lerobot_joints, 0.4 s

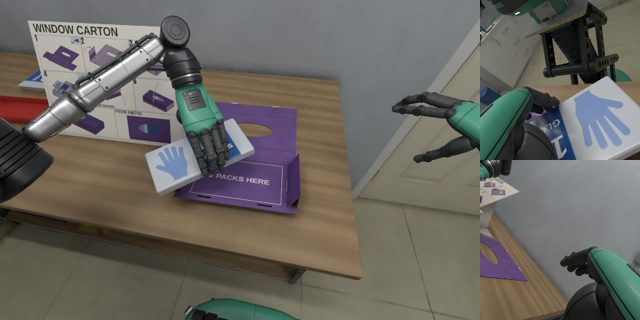R joints 4 64 -2 108 128 -34 -68, 519 -251 145, 46 49 -74, 50 55 67, 96, tips 15 -12 123, 21 106 124, 4 106 125, -12 106 122, -28 103 103. L joints 64 42 -52 90 106 -112 -91, 417 180 110, -7 3 -100, 79 62 -4, 96, tips 15 13 122, 21 -106 124, 4 -106 125, -12 -110 119, -28 -102 104. Torso joints 250. Base. Head 12 45. Camera 130 17 476, 60 15 -78, 21 -98 -2
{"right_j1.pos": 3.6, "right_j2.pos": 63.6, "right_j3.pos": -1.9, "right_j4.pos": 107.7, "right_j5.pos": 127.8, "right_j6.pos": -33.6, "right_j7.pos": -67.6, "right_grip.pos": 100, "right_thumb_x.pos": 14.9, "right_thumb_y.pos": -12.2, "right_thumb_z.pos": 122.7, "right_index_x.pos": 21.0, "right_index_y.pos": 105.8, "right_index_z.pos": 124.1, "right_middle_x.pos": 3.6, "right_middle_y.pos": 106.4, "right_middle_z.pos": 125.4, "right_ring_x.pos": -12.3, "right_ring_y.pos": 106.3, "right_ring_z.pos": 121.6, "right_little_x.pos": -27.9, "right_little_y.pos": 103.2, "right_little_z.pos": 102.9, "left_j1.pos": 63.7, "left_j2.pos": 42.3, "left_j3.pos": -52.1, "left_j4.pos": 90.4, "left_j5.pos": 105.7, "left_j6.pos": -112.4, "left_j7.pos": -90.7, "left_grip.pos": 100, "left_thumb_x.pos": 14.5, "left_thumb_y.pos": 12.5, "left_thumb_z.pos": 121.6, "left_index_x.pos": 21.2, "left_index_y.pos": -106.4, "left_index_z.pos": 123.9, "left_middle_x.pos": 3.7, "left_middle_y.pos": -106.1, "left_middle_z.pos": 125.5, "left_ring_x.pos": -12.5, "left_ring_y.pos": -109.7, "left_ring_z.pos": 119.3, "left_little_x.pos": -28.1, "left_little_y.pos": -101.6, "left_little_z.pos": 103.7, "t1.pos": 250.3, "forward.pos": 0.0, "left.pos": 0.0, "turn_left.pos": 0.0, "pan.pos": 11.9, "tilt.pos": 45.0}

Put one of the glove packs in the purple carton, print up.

{"right_j1.pos": 3.5, "right_j2.pos": 63.7, "right_j3.pos": -1.7, "right_j4.pos": 107.8, "right_j5.pos": 128.0, "right_j6.pos": -33.7, "right_j7.pos": -67.5, "right_grip.pos": 100, "right_thumb_x.pos": 14.9, "right_thumb_y.pos": -12.3, "right_thumb_z.pos": 122.6, "right_index_x.pos": 21.0, "right_index_y.pos": 105.7, "right_index_z.pos": 124.6, "right_middle_x.pos": 3.7, "right_middle_y.pos": 106.6, "right_middle_z.pos": 125.4, "right_ring_x.pos": -12.2, "right_ring_y.pos": 106.5, "right_ring_z.pos": 121.6, "right_little_x.pos": -27.9, "right_little_y.pos": 103.8, "right_little_z.pos": 102.4, "left_j1.pos": 84.4, "left_j2.pos": 24.7, "left_j3.pos": -78.5, "left_j4.pos": 71.9, "left_j5.pos": 109.9, "left_j6.pos": -115.7, "left_j7.pos": -116.6, "left_grip.pos": 93, "left_thumb_x.pos": 15.5, "left_thumb_y.pos": -4.4, "left_thumb_z.pos": 124.6, "left_index_x.pos": 20.2, "left_index_y.pos": -98.4, "left_index_z.pos": 125.9, "left_middle_x.pos": 3.9, "left_middle_y.pos": -99.7, "left_middle_z.pos": 126.2, "left_ring_x.pos": -12.5, "left_ring_y.pos": -109.6, "left_ring_z.pos": 119.4, "left_little_x.pos": -28.1, "left_little_y.pos": -101.5, "left_little_z.pos": 103.7, "t1.pos": 249.1, "forward.pos": 0.0, "left.pos": -0.1, "turn_left.pos": 0.0, "pan.pos": 11.9, "tilt.pos": 45.0}
